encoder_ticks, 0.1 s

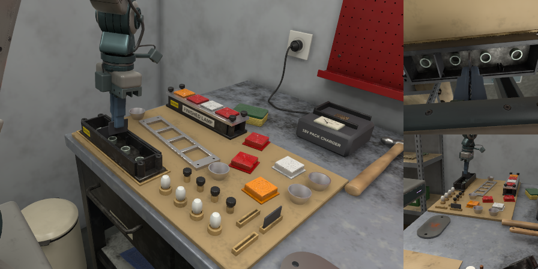R joints -21 24 20 111 -6 51 42, 408 280 88, -10 -1 -100, 3 -100 0, 2. Torso joints 541. Base. Camera 110 -321 415, 60 65 -48, 75 -66 5
1804,2325,2270,3306,1979,2628,2526,2,541,0,0,2048

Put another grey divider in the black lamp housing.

1803,2327,2270,3307,1978,2624,2527,0,541,0,0,2048
